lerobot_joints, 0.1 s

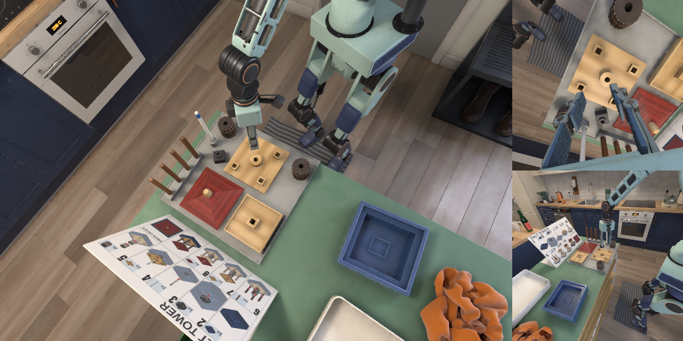R joints -18 27 -8 106 6 43 35, 513 97 138, 7 2 -100, 48 88 5, 48. Torso joints 405. Base. Camera 679 473 879, -13 -35 -93, -78 62 -13
{"j1.pos": -17.6, "j2.pos": 26.5, "j3.pos": -8.1, "j4.pos": 106.1, "j5.pos": 5.9, "j6.pos": 43.5, "j7.pos": 35.1, "grip.pos": 35, "t1.pos": 405.0, "forward.pos": 0.0, "left.pos": 0.0, "turn_left.pos": 0.0}

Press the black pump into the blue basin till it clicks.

{"j1.pos": -20.8, "j2.pos": 30.8, "j3.pos": -12.6, "j4.pos": 104.6, "j5.pos": 0.7, "j6.pos": 36.3, "j7.pos": 40.6, "grip.pos": 35, "t1.pos": 405.0, "forward.pos": 0.0, "left.pos": 0.0, "turn_left.pos": 0.0}
